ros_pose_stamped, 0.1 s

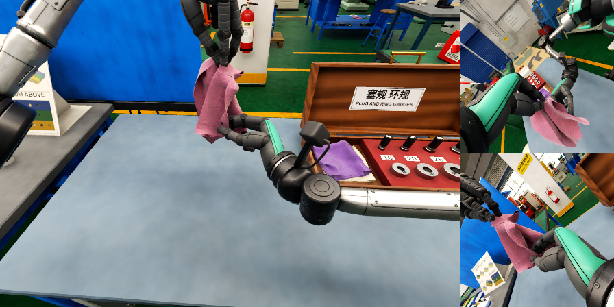R 484 43 192, 33 94 -7, 94 -33 0, 2, tips 15 38 124, 23 55 125, 6 56 125, -10 41 64, -21 39 58. L 508 45 324, -6 -26 -96, 24 93 -26, 0, tips 15 -38 125, 24 -50 126, 4 -48 126, -10 -43 56, -22 -42 51. Base. Head 4 36. Camera 149 6 444, 72 6 -70, 7 -100 -1
right_pose: {position: {x: 0.4837, y: 0.0426, z: 0.1921}, orientation: {x: -0.596, y: -0.425, z: -0.556, w: 0.392}}
right_gripper: {position: 0.0021}
right_thumb: {thumb_x: 0.0152, thumb_y: 0.0384, thumb_z: 0.1239}
right_index: {index_x: 0.0234, index_y: 0.0551, index_z: 0.1248}
right_middle: {middle_x: 0.0063, middle_y: 0.0560, middle_z: 0.1253}
right_ring: {ring_x: -0.0095, ring_y: 0.0408, ring_z: 0.0644}
right_little: {little_x: -0.0212, little_y: 0.0394, little_z: 0.0584}
left_pose: {position: {x: 0.5078, y: 0.0445, z: 0.3236}, orientation: {x: -0.126, y: -0.983, z: 0.132, w: 0.016}}
left_gripper: {position: 0.0000}
left_thumb: {thumb_x: 0.0149, thumb_y: -0.0376, thumb_z: 0.1255}
left_index: {index_x: 0.0238, index_y: -0.0499, index_z: 0.1256}
left_middle: {middle_x: 0.0041, middle_y: -0.0484, middle_z: 0.1261}
left_ring: {ring_x: -0.0100, ring_y: -0.0425, ring_z: 0.0560}
left_little: {little_x: -0.0218, little_y: -0.0415, little_z: 0.0511}
base: {forward: 0.0000, left: 0.0000, turn_left: 0.000}
head: {pan: 0.071, tilt: 0.627}

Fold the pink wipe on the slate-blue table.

right_pose: {position: {x: 0.4839, y: 0.0426, z: 0.1921}, orientation: {x: -0.597, y: -0.425, z: -0.556, w: 0.392}}
right_gripper: {position: 0.0000}
right_thumb: {thumb_x: 0.0152, thumb_y: 0.0419, thumb_z: 0.1229}
right_index: {index_x: 0.0234, index_y: 0.0536, index_z: 0.1243}
right_middle: {middle_x: 0.0063, middle_y: 0.0545, middle_z: 0.1243}
right_little: {little_x: -0.0206, little_y: 0.0388, little_z: 0.0578}
left_thumb: {thumb_x: 0.0168, thumb_y: -0.0597, thumb_z: 0.1175}
left_index: {index_x: 0.0206, index_y: -0.0392, index_z: 0.1220}
left_middle: {middle_x: 0.0053, middle_y: -0.0380, middle_z: 0.1203}
left_ring: {ring_x: -0.0104, ring_y: -0.0420, ring_z: 0.0566}
left_little: {little_x: -0.0214, little_y: -0.0415, little_z: 0.0510}
base: {forward: 0.0000, left: 0.0001, turn_left: 0.000}
